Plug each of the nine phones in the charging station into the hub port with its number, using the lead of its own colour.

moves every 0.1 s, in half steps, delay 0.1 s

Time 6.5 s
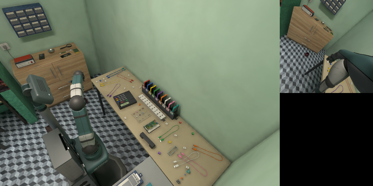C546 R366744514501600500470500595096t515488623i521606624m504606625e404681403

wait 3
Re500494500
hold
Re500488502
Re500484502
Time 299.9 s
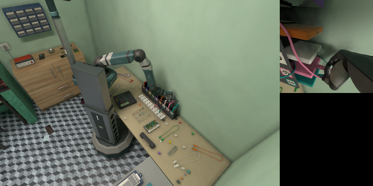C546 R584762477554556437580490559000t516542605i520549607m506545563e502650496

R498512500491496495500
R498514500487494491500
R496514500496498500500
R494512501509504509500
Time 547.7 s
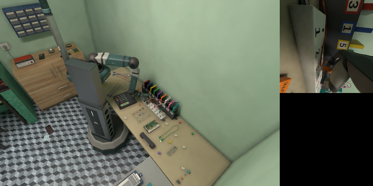C546 R532798504556558441577489563003t515534605i518560608m507545563e489679514

Rt502504499
R500504498i501495498
hold
R498504498
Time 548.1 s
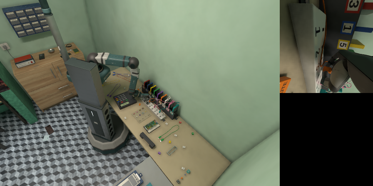C546 R533798504556558441577489563004t515534606i518560608m507545563e489679514

R498504500
hold
hold
Rt501506498i501492497m500500501
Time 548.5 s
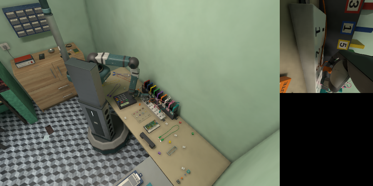C546 R532798504556558441577489563004t515534606i518560608m507545563e489679514

Rt503513494i503486492m500499502
R500506500502500502500t504521488i505479486
Rt505523486i505477484m499500500
R496508500500500502500m500501499
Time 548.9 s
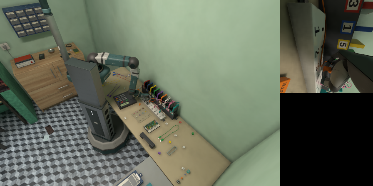C546 R533798504555559441578489562002t515535605i519560608m507544565e489679514

R498508498i505477483
R498508500m500500499
hold
R498510500
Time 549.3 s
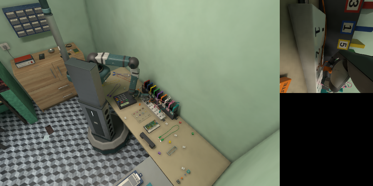C546 R533798504555559442578489562002t514535605i518560608m506545563e489679514

hold
hold
R498504500t505520488i505478484
R500500500502500500500t505519489i505479485
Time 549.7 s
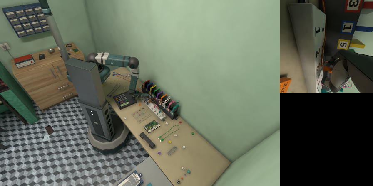C546 R533798504555559442578489562002t514535605i518560608m506545563e489679514

Rt505518490i505480486
R502498502i504481487
R502500502500500500500t504517491
Ri504482488
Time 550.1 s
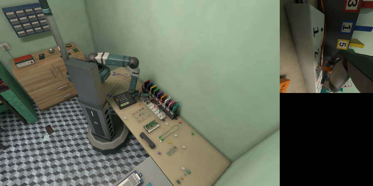C546 R533798504555560442578488562002t514535606i518560608m506545563e489679514

R500504500t504516491
hold
R498506500
hold
R498508498
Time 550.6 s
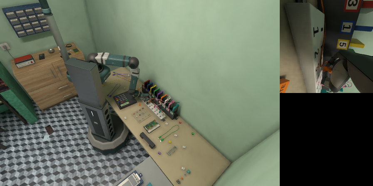C546 R533798504555560442578488562002t514535606i518560608m506545563e489679514

R496508498
hold
hold
R496508500502500502500t505518490i504480487
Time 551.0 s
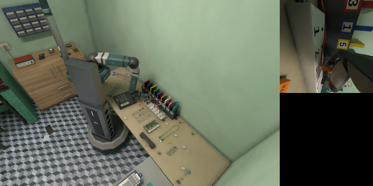C546 R533798504555560442578488562002t514535605i518560608m506545563e489679514

R496508500502502502500t506521487i505478483
R494510499502502504500t506522487i505477483
hold
R494510501500500502500
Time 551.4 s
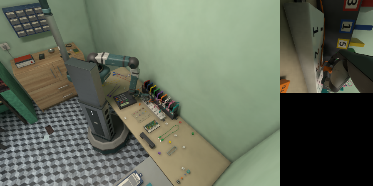C546 R533798503554561442579487561002t514535605i518560608m506545563e489679513

R494512503
R496512502
hold
R498512500
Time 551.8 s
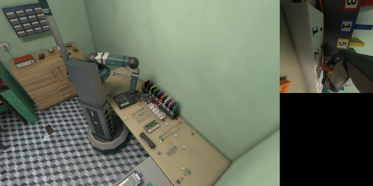C546 R533799503554561443579487560002t513536605i518560608m506545563e489679513

R496512498
R494512499
hold
R494512501
hold
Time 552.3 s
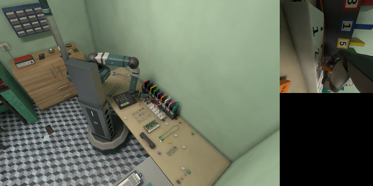C546 R533799503554561442579487560002t513536605i518560608m506545563e489679513

R494512503
hold
Rt508522486i505477484
hold
hold
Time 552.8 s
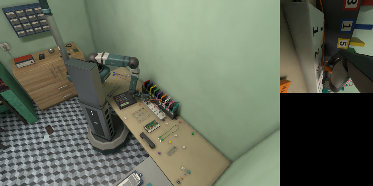C546 R533799503554561443579487560002t513536605i518560608m506545563e489679513

R496508500
R500502498
R502502498
R504502496500500500500
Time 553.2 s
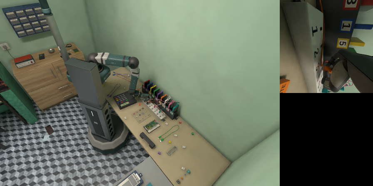C546 R533798503554562442579488560002t514535605i518560608m506545563e489678513

R504504496
R504504496
R504504496500500500500
R504504496t505523485i504479486
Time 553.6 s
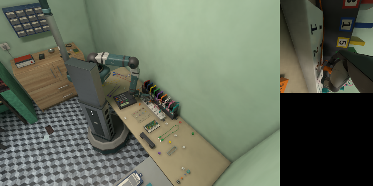C546 R533798503553562442579488560002t515535606i518559607m506545563e489678513

R504506496
R502508498
R500508500
R498506500
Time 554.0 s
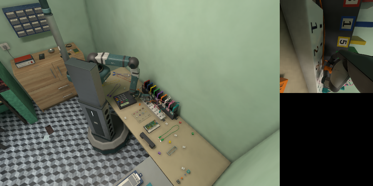C546 R534799502553562442579488560001t514537604i519560607m506545563e489678513

R496506502
R494506503
R492506503
R492506505
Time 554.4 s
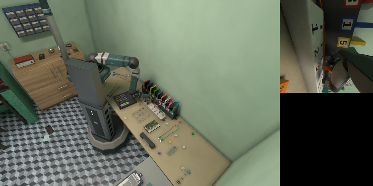C546 R534799503553562442579487560000t513537604i519560607m506545563e489678513

hold
hold
hold
R496502500t508519489i504479487
R500500498t507517490i503480488
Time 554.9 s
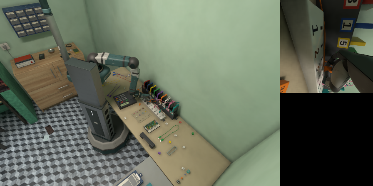C546 R533799503554562443579487560000t512537604i519560608m506545563e489679513

Ri503481488
R502500500t507516491i504482489
hold
R500502500t506515491i503483489
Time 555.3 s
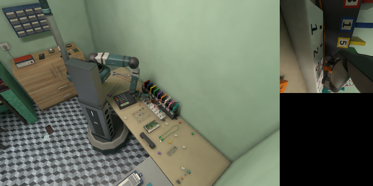C546 R534799503553562442579488560001t513536605i518560608m506545563e489678513

Rt506516492
R502502498i504484490
R502502496t506515492i503484490
R500504496
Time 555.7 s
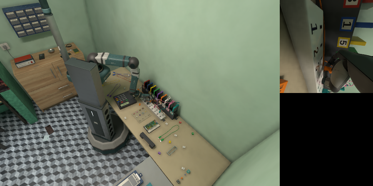C546 R534799503553562442579488560001t514536604i518559608m506545563e489678513

hold
R498506500
R496506500
R494506501
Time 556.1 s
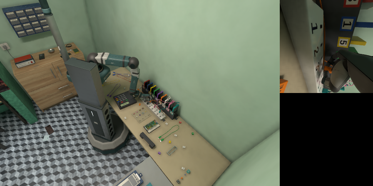C546 R534799503553562442579487560001t514536604i519559608m506545563e489678513

R492506501
R492508503
hold
hold
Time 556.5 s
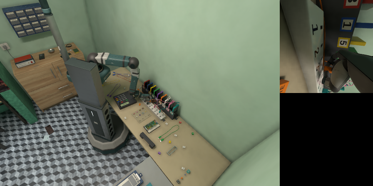C546 R534799503554562442579487560001t513536604i519560608m506545563e489679513

hold
R496504500
R498500498
hold
hold
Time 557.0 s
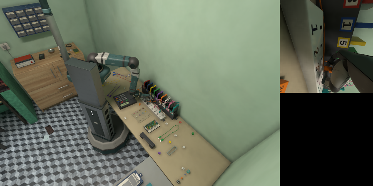C546 R534799503553562442579488560001t514536604i519559608m506545563e489678513

hold
R496502500498498500500t505511495i502487493
R494500503496498498500t504509497i501489495
R492502503t504507498i500491496
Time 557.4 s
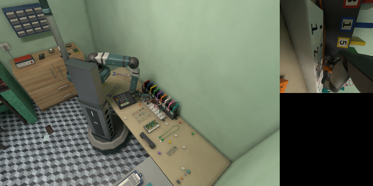C546 R534798503554561442579488560001t514536604i520559608m506545563e489678513

R490504503496498500500t503506498i498492496
R492502503t504505498i500493496
R492502503t503504498i500494496
R494502503500500500500
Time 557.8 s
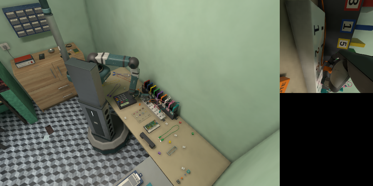C546 R533798503555560441578489562002t515535606i518560608m506545563e489679513

Rt503504498i501494497
Ri501495498
R500504500t502504499
hold
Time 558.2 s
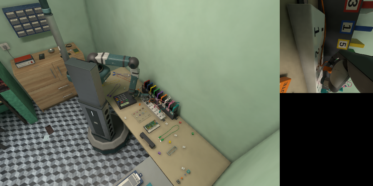C546 R532798503555560442578488562003t516534605i518560608m506545563e489679513

hold
Rt501506498i501493497
R500502498t502511495i502489494m500500501
Rt503517491i504483490
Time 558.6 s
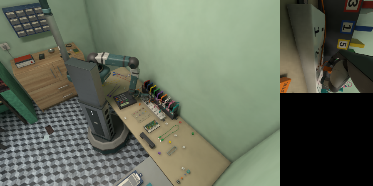C546 R532798503555560442578488562003t516534605i518560608m506545563e489679513

hold
Rm500500499
hold
Rt502513494i503487493
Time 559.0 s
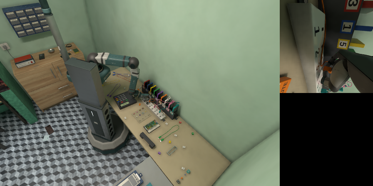C546 R532798503555560442578489562003t515535605i518560608m506545563e489679513

Rt501504498i501495498m500500501
Rt500499500i500501500
R500500498t500498500
R500498498
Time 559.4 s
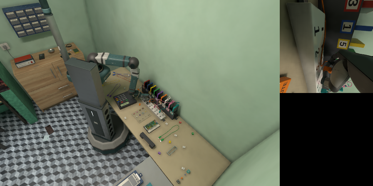C546 R532798503555560442578489562004t515534605i518561608m506545564e489679513

R500494500
R500492500
R500492500
R500492498
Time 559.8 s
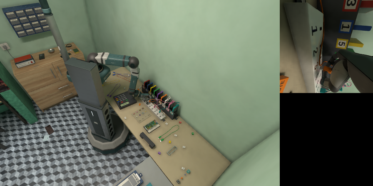C546 R533797503555560441578489562005t515533606i518562608m506545564e489678513

R500494500
R500496500
hold
hold
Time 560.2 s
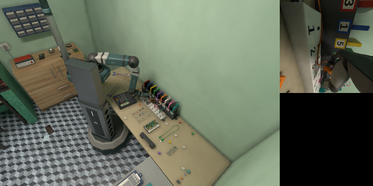C546 R533796503555560441578489562005t515533606i518562608m506545564e489676513

Rt501501499
hold
hold
Ri499498499
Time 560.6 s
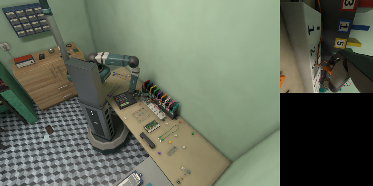C546 R533796503555560441578489562005t516533605i518562608m506545564e489676513

hold
hold
hold
R500490496513506505500
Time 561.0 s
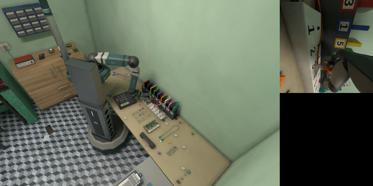C546 R533796503555560441578489562005t516533605i518562608m506545564e489676513

R499484492525514509500t499500500
R501488490534522515500
R499496490540526518500
R499498490544530517500
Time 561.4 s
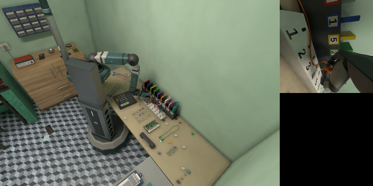C546 R532794502543575449586484549005t515533605i518561608m506545564e489670512

R499498490544532517500
R499498490542534520500t500500501
R501498492542536520500
R501498492540538518500
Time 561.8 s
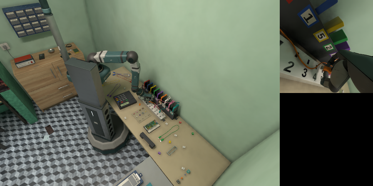C546 R531795500521593469597485520005t515533606i518561608m506545564e487662509

R499500490538538516500
R499500490536540516500t501501499
R499500492536542514500
R500502496532542503500
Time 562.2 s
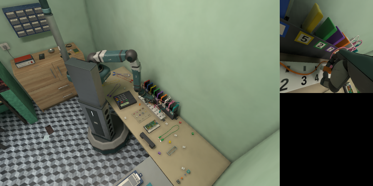C546 R530795500503600494599496487005t515533606i518561608m506545564e486657506

R500506500531542491500
R500508502530542483500t500501499
R502508502530542479500
R500510502532540479500
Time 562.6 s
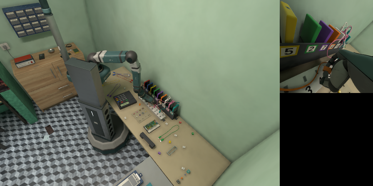C546 R531796501513598516590495456005t516533605i518561608m506545564e486658504

R502508502532540479500
R502508502532536479500
R502508502530534481500
R500508502527526485500
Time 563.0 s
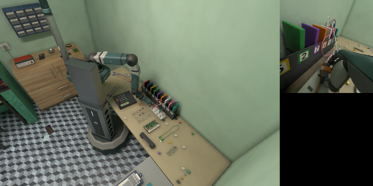C546 R532798502534588532572496431005t516533605i518561608m506545564e487665504

R500506502519520488500
R500502500509510493500
hold
Ri499499499
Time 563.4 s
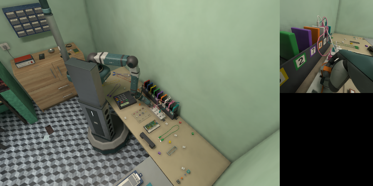C546 R533798502545581537564500423005t516533605i518561608m506545564e487669503

R500500500500500500500
R498500498
R493506489496500504500
R488514479495498507500
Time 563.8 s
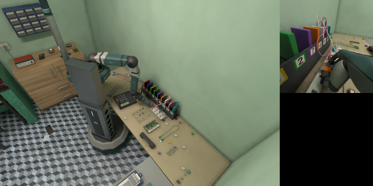C546 R532799502545582537563500423005t516533605i518562608m506545564e487669503

R490518483495498507500t499500500
R495518492
hold
R498504498
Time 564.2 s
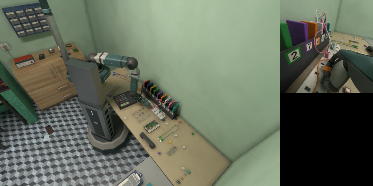C546 R530802499541584535564500423005t515534605i518562608m506545564e487671501

hold
hold
Ri499499500
Rt499497501i499502500
R500502500t498497501
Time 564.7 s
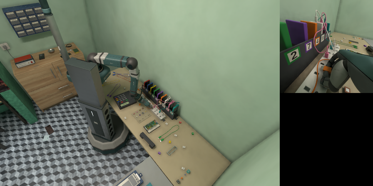C546 R530802499541584535564500423005t516533605i518561607m506545564e487671501

Ri498503500
R500500502t498498500
Ri499501500
hold
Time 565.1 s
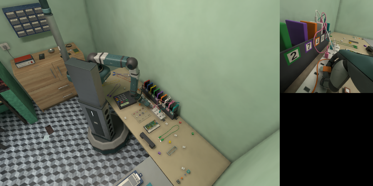C546 R530802499541584535564500423008t515531605i518564608m506545564e487671501

R498502500502502498500i500499500
R494502497505508491500
R489502493511514487500
Rt500499501
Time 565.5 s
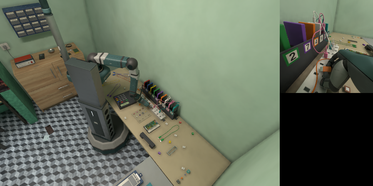C546 R530802498546582535561500421008t515531605i518564608m506545564e487672501

R498500498502504496500
hold
hold
Rt499495501i499504500m500499502
